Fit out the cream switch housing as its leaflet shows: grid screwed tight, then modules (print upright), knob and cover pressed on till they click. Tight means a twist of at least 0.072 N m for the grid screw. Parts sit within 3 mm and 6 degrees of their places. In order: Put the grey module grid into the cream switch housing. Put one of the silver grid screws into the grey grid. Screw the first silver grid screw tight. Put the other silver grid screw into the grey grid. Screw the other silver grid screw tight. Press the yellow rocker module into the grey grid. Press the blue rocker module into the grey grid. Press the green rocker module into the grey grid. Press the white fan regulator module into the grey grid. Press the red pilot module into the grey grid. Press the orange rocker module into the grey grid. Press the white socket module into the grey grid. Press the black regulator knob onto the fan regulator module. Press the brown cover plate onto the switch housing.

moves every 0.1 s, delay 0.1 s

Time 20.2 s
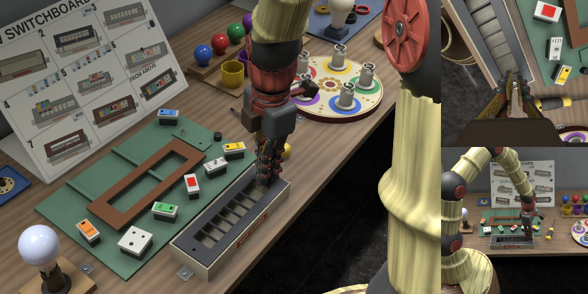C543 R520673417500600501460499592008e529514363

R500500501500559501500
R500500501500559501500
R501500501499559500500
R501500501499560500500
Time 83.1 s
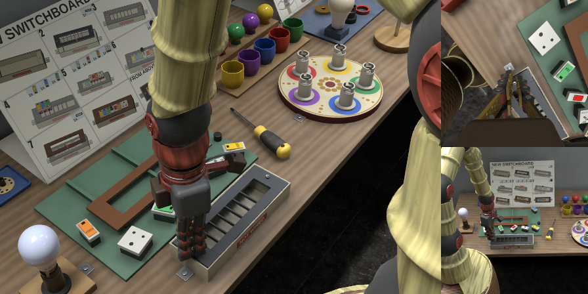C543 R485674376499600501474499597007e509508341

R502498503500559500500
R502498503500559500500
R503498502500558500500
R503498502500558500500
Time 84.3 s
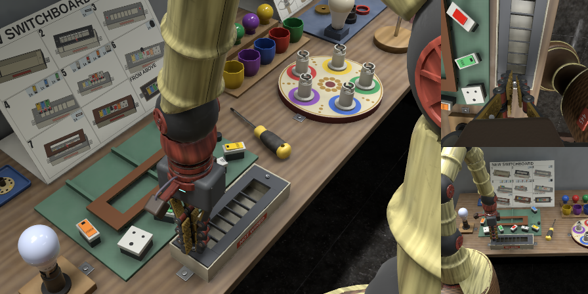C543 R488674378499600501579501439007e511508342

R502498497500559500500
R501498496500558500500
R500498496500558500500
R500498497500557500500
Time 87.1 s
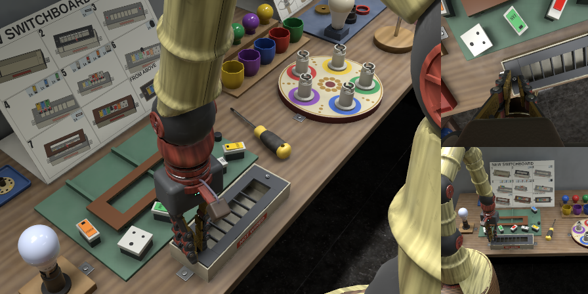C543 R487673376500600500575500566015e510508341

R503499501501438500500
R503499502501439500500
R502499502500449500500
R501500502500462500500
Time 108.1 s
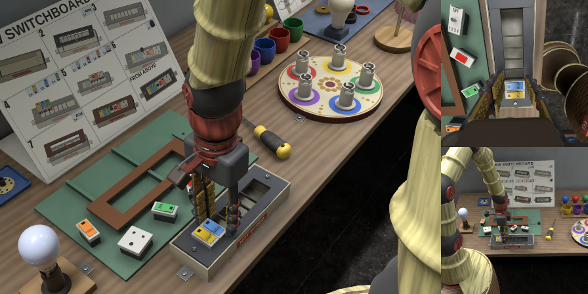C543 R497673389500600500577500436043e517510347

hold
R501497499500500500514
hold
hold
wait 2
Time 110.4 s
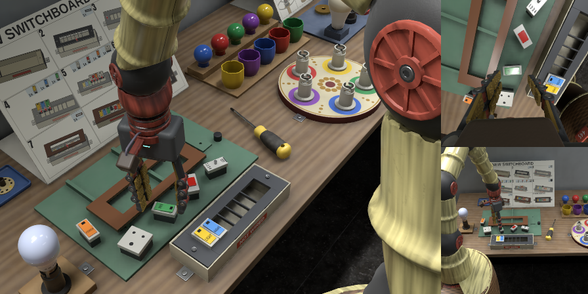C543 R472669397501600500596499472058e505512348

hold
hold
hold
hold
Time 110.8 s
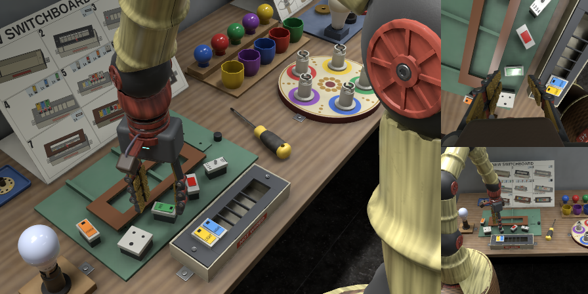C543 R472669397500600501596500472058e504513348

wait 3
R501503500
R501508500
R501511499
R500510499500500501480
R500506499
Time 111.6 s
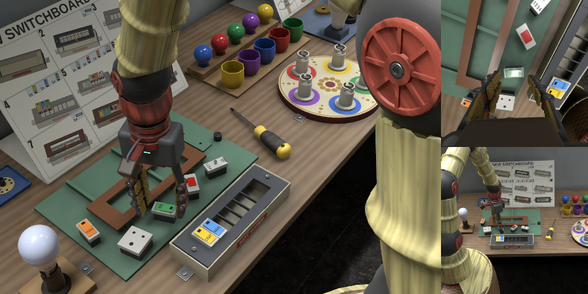C543 R472673397500600500596500472058e503515350

R501503500
hold
hold
hold
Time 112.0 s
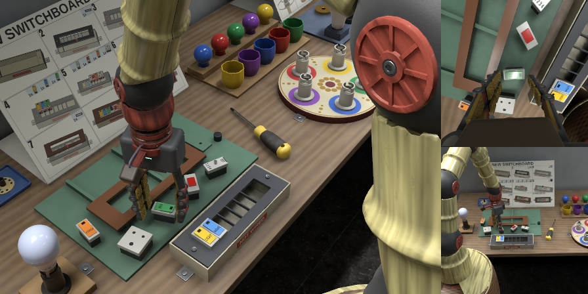C543 R472675397499600501596501472058e503516351

hold
hold
hold
hold
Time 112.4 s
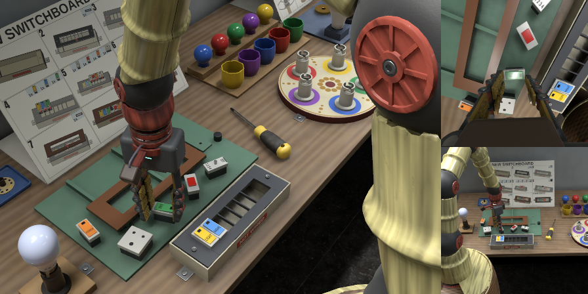C543 R472675397499600501596501472044e503516351

hold
R501499499500500500490
hold
hold
hold
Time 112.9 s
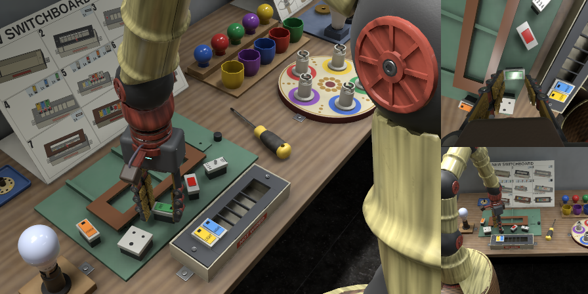C543 R472675397499600501596501472044e503516351

hold
hold
hold
R500487499
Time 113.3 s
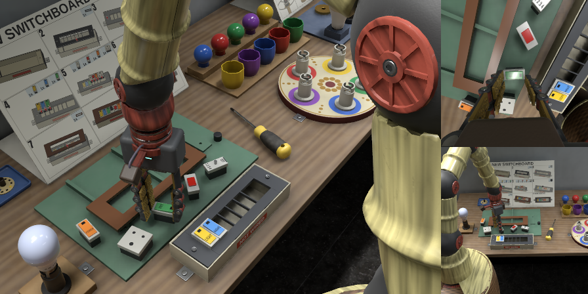C543 R472675397499600501596501472043e503516351

R501475499500498500500
R504466500500489500500
R509468498500478500500
R512479499500470500500
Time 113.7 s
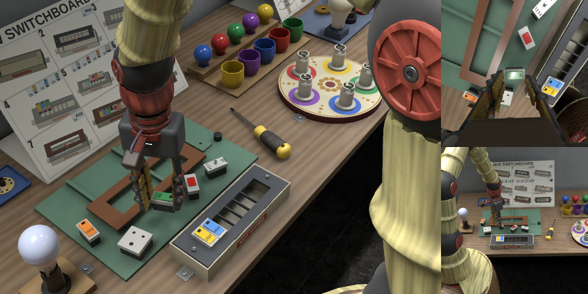C543 R473665397499600501598501482043e506511347

R514491498500465499500
R514499498500462499500
R514499498500462500500
R515498498500462500500
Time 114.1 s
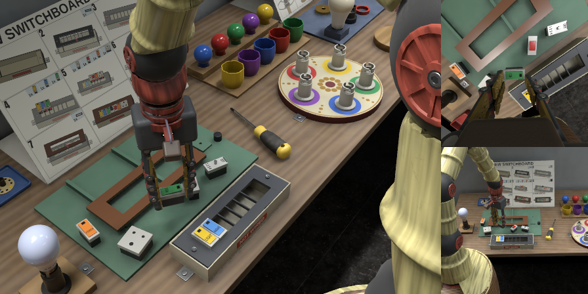C543 R478662396499600501595501532043e510507344

R515498498501462500500
R515498498501462499500
R515499497500462499500
R514499497500462499500
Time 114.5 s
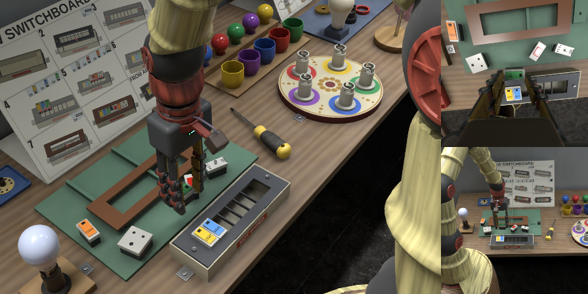C543 R484662395499600501564500576043e513506343

R514499497500462500500
R514498498500462500500
R515498497500462500500
R515499498500462500500
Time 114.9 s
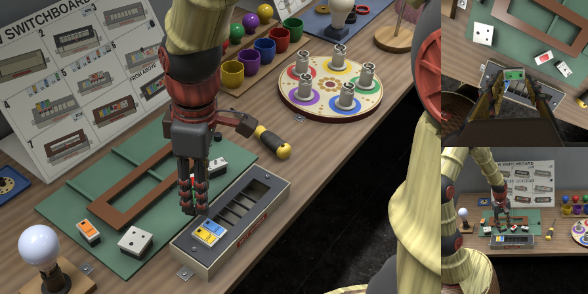C543 R490662395499600501515500599043e516505343

R515499498500462500500
R514498498501461500500
R514498497501462500500
R514498497500463499500
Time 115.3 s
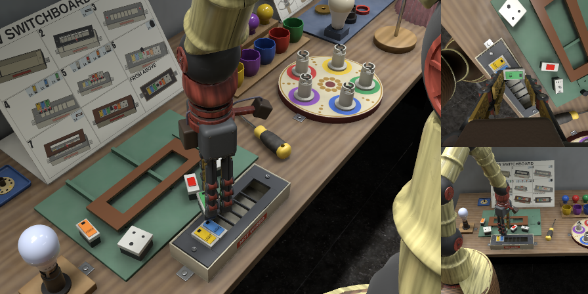C543 R496662394499600501461499592043e519504343

R513499498500466499500
R509503498500474500500
R506507498500483500500
R503505498500491500500
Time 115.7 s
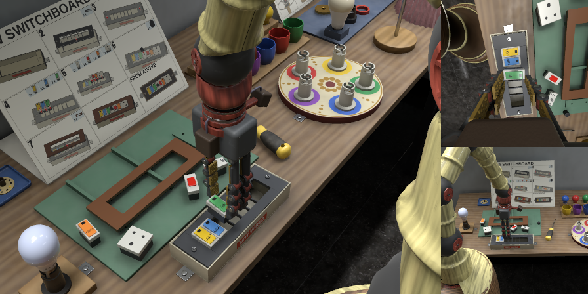C543 R500663393499600500426499568043e521504343

hold
R501498499
hold
R501500499
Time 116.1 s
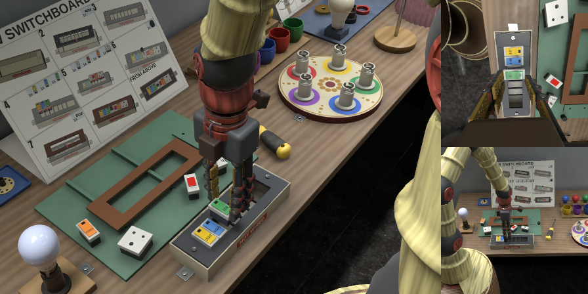C543 R501664393499600500423499564043e521505343

R500504499
R500510499
R500512499
R500512499
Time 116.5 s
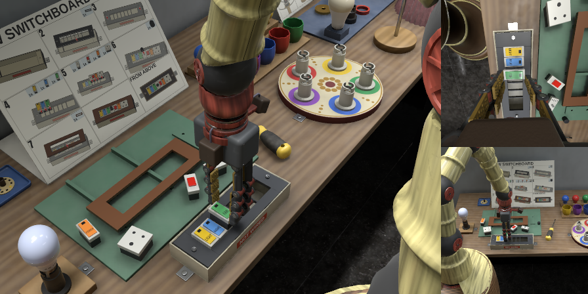C543 R501667393499600500423499564043e521506345

R501512499
R501513499
R501514499
R501515499501500499500
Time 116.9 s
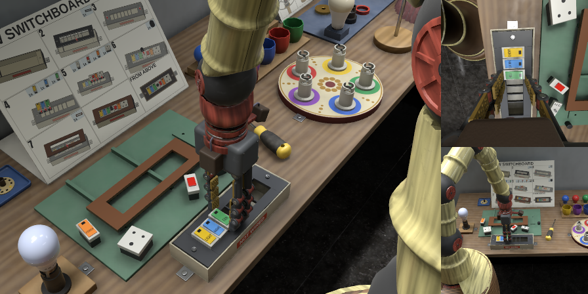C543 R501671393499600500423499564043e519509348

R501515499
R501509499
R501504499
R501499499
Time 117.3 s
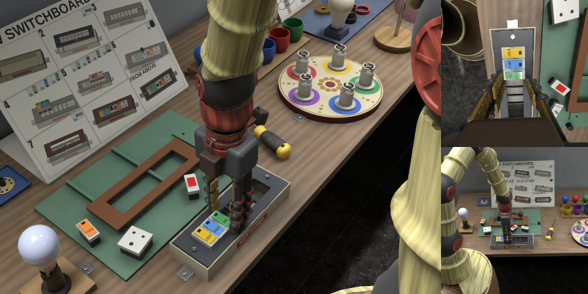C543 R501673393499600500423499564043e519511350

R501498499
R501497499
hold
hold
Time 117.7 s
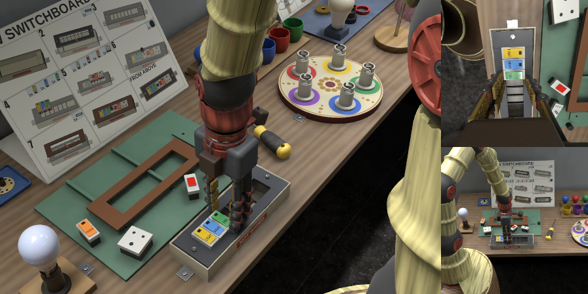C543 R501673393499600501423499564043e519510349

R501497499500500500514
hold
hold
hold
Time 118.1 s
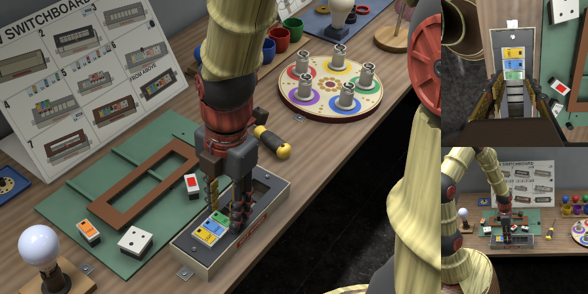C543 R501673393499600501423499564043e519510349

hold
hold
hold
hold
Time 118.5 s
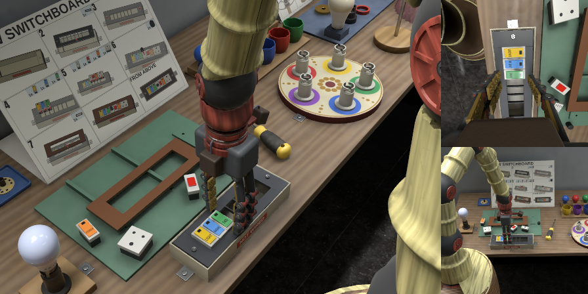C543 R501672393499600501423499564058e519510349

hold
hold
R500490501500503500500
R500483504500508500500
R499485510500518500500
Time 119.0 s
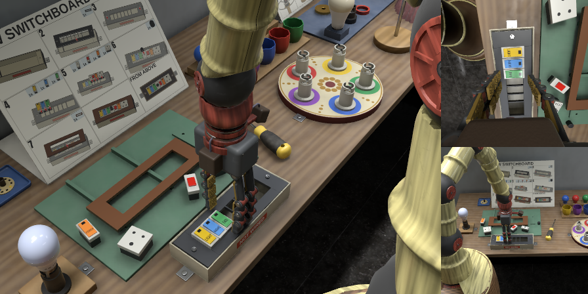C543 R501670394499600501425499566058e519509348

R499494513500527500500
R498498519500533500500
R498499521500536500500
R498498521500538500500
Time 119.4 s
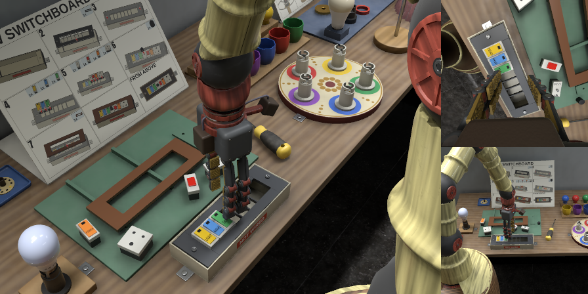C543 R500668400499600501456499590057e520509349

R499498520500538500500
R498497520501537500500
R498498520500537500500
R498498520500538500500
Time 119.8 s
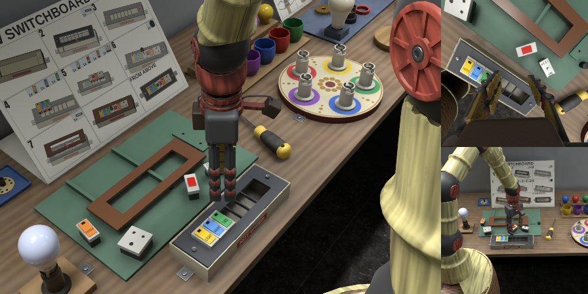C543 R499668409500600501509499600058e520511353

R498499521500538500500
R498498520501537500500
R498497520501537500500
R498497519500536500500
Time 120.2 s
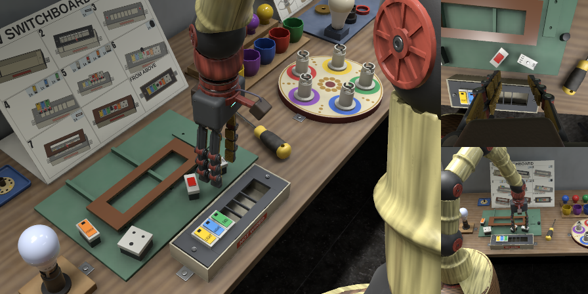C543 R498668418500600500559500581057e519514358

R498499517500532500500
R498503513501524500500
R499506506501515500500
R500504501500507500500
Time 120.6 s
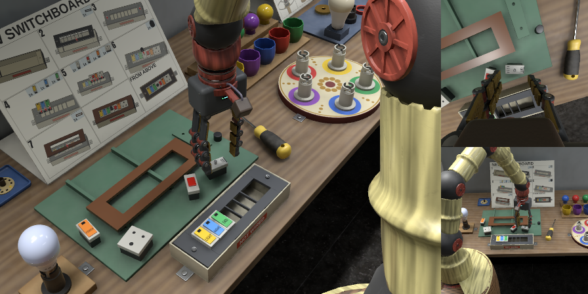C543 R498669425500600500586500551058e519517362

hold
R500498499
R500498499
hold
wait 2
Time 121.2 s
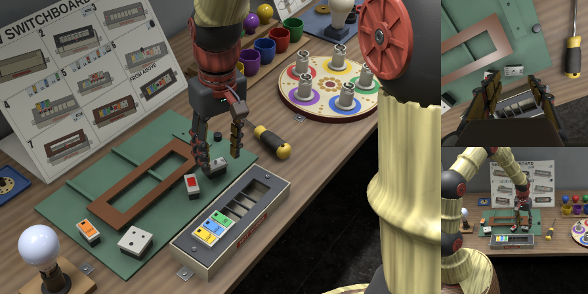C543 R498670425500600500588500547058e519518363

R499498498
hold
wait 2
R500503499501500500500
R500508499
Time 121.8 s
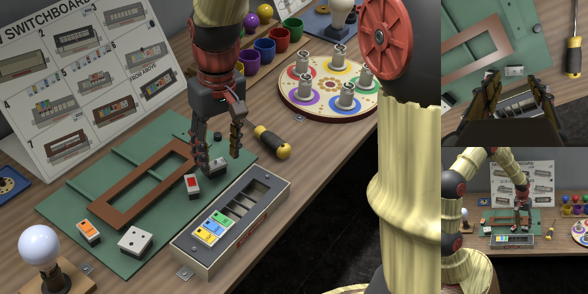C543 R498670425500600500588500548058e519518363

R500511499
R500509499500500500480
R500506499
R500502499
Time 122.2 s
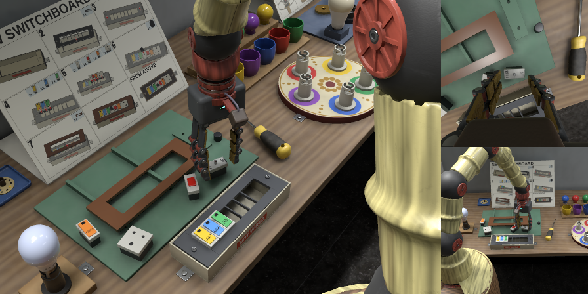C543 R498674425500600501588500548058e518521365

hold
R500499498
hold
hold
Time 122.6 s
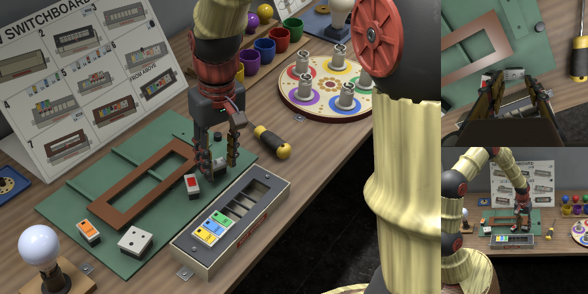C543 R498675425500600501588500547044e518521365

hold
R500499499500500500490
hold
hold
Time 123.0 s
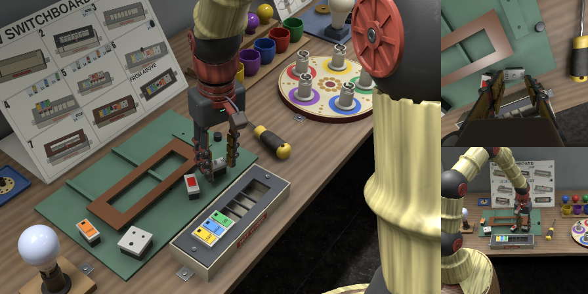C543 R498675425500600501588500547044e518521365

R500487498501499500500
R501475497501496500500
R502469492500486500500
R504475485499475500500
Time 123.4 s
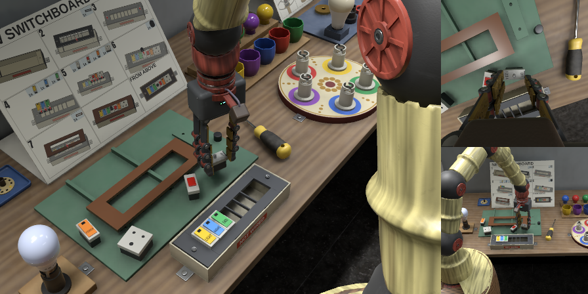C543 R498669425500600502586499551043e518518363

R504485482500466500500
R505492481500463499500
R505496481500462499500
R504497481500462500500
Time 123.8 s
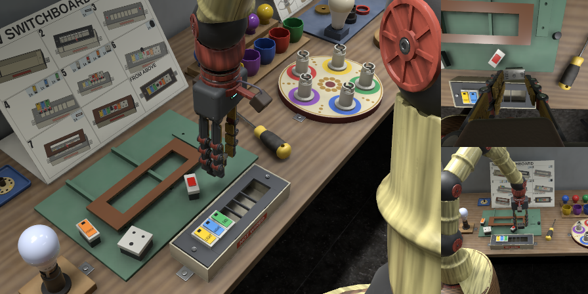C543 R499664418500600501552499585043e520512356

R505497480499462500500
R505496480499462500500
R505496480500462500500
R505497480500462500500
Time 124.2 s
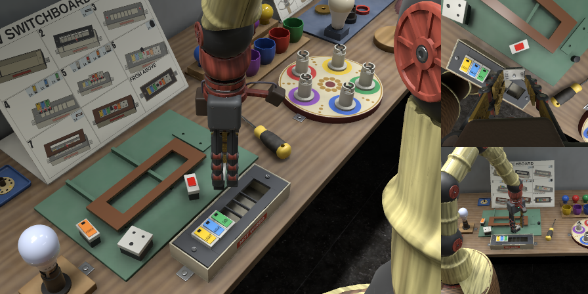C543 R501663410499600501500499600043e521509352

R505497480500461500500
R505496480500462500500
R505496481500464500500
R505497482500467499500
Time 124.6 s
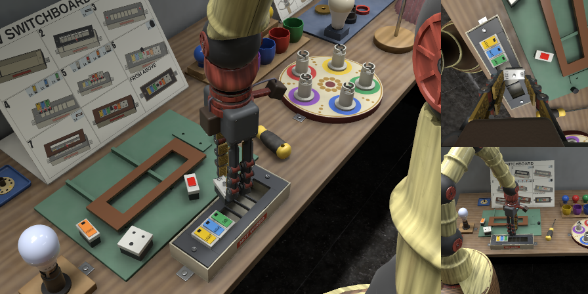C543 R503662402499600501448499585043e523506347

R504502486499475499500
R502506492499484500500
R501505496500492500500
hold
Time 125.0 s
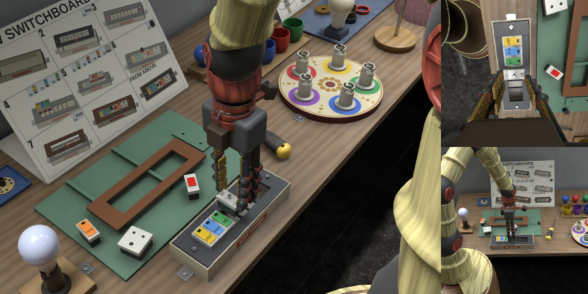C543 R504664397500600500424500565043e523505346

hold
hold
hold
hold
R500505499
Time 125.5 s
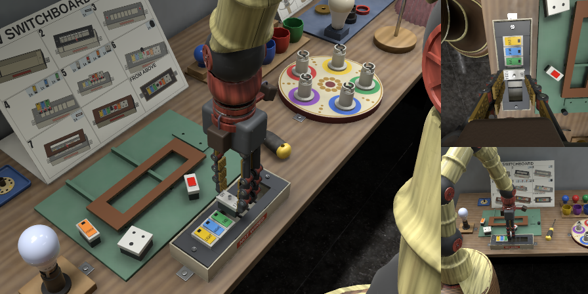C543 R504664397500600501423500564043e523505345

R500511499
R500514499
R500512499500500501500
R501512499
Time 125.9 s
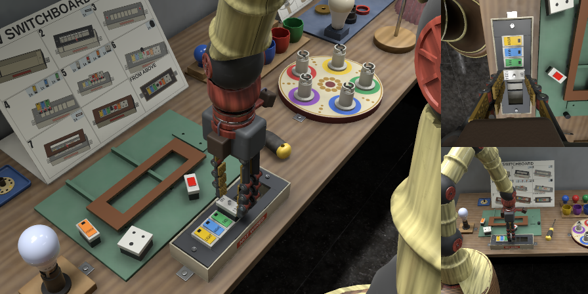C543 R504668397500600500423500564043e522508348

R500513499
R500515499
R500515498
R500515498
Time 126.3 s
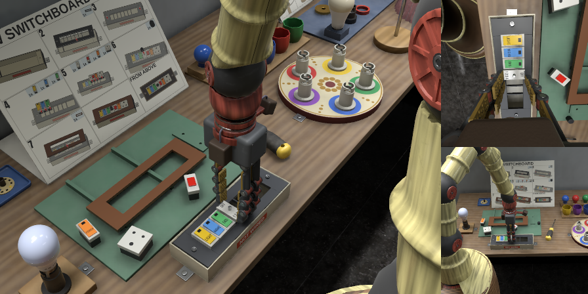C543 R504671398499600500423499564043e521510351

R500509498
R500504499
R500499499
R500497499
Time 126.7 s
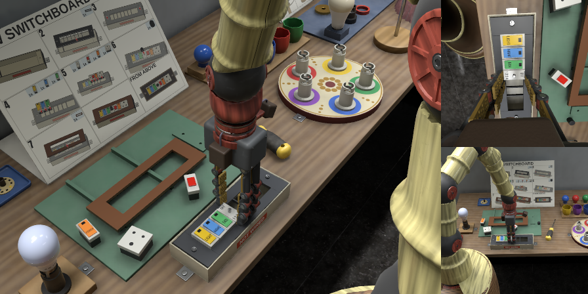C543 R504673398499600500423499564043e521511352

hold
hold
R501498498
R501498498500500500500
hold
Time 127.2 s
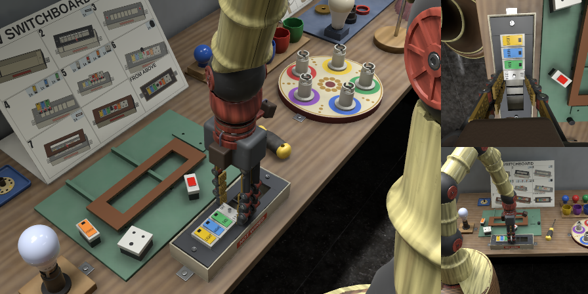C543 R504673397499600500423499564043e521511351

hold
R501498498500500500514
hold
hold
hold
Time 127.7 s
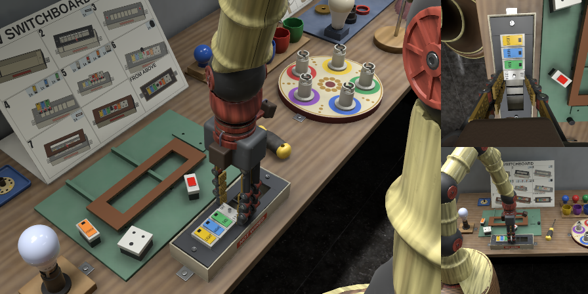C543 R504673397499600500423499564045e521511351

R500498499
hold
hold
hold
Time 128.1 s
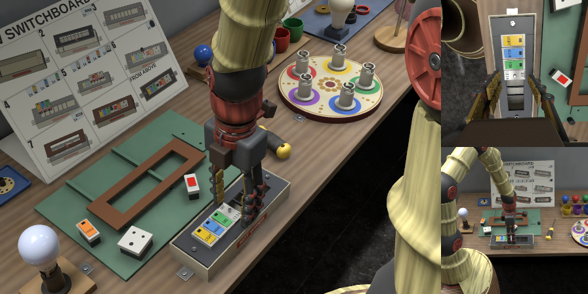C543 R504673397499600500423499564058e521511351

hold
R499488500500501500500
R497479502500503500500
R493480508501507500500
R489490511500512499500
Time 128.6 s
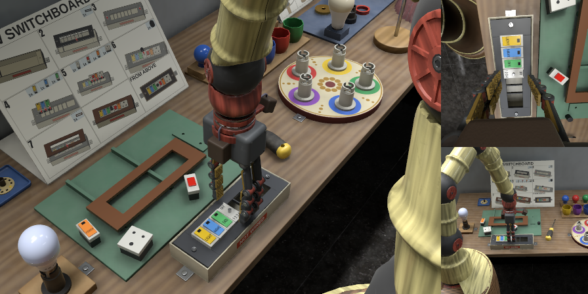C543 R504669398499600500424499565058e522508349

R486497515500516499500
R484499517500517500500
R484498518500518501500
R485498517500518500500
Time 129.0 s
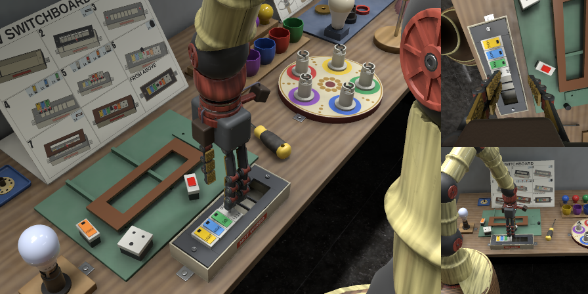C543 R498667404500600500439500579057e519509351

R485498516500518500500
R484499516501518500500
R485498516501517500500
R487500514501515500500
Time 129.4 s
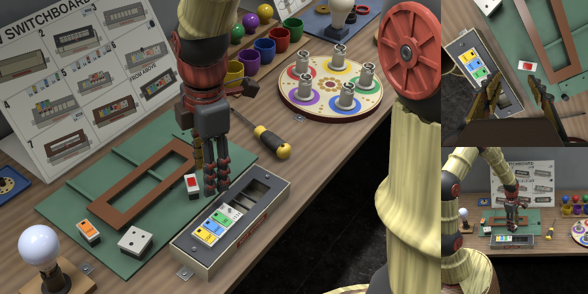C543 R492666411500600500462500592057e516512355

R491504510501510501500
R495508505500506501500
R498506501
hold
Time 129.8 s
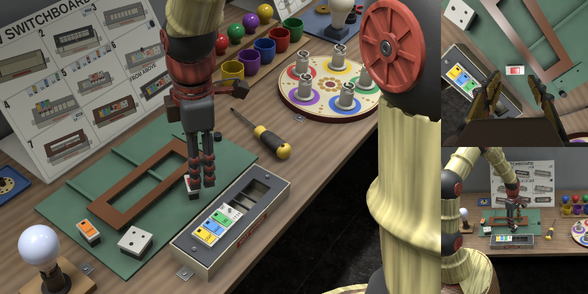C543 R488669416500600500477500597058e513515358

R501498499501500500500
hold
hold
R500504499
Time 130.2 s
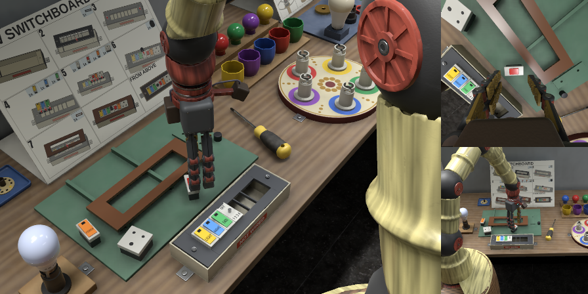C543 R488669417500600501478499598058e513516358

R500509499
R500511498
R500509499500500500480
R500506499
